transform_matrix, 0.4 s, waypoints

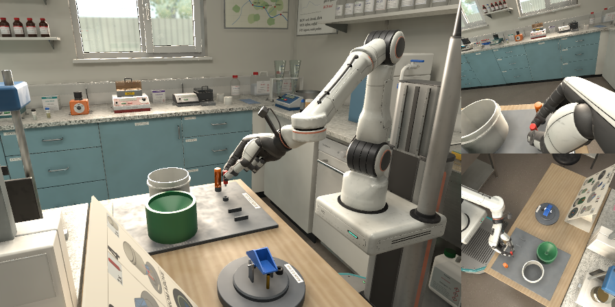R 559 -43 102, 69 -14 -71, -20 -98 0, 0, tips 21 50 176, 24 78 178, 9 64 90, -14 60 80, -31 59 72. Camera 866 819 469, -33 -89 -32, -94 35 -1
matrix: 0.697 -0.199 0.688 0.559 -0.145 -0.980 -0.137 -0.043 0.702 -0.004 -0.712 0.102; gripper: 0.000; thumb: 0.021 0.050 0.176; index: 0.024 0.078 0.178; middle: 0.009 0.064 0.090; ring: -0.014 0.060 0.080; little: -0.031 0.059 0.072

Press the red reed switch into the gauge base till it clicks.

matrix: 0.699 -0.144 0.700 0.567 -0.107 -0.990 -0.096 0.020 0.707 -0.008 -0.707 0.104; thumb: 0.027 0.088 0.160; index: 0.030 0.040 0.158; ring: -0.014 0.062 0.079; little: -0.030 0.058 0.072
